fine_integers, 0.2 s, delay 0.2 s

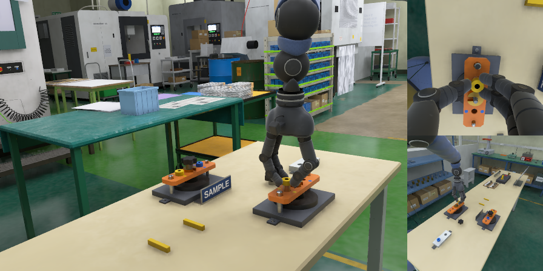R 679 -104 92, 2 -5 -100, 78 -63 5, 12, tips 0 -17 175, 15 17 177, -15 18 177. Base. Camera 833 729 417, 5 -97 -25, -100 -3 -6
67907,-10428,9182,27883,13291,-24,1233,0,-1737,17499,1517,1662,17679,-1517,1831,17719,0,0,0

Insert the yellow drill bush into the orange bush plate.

67843,-10381,8293,27883,13293,-24,0,0,343,16551,1517,14,17030,-1517,-17,16971,1,-3,-2
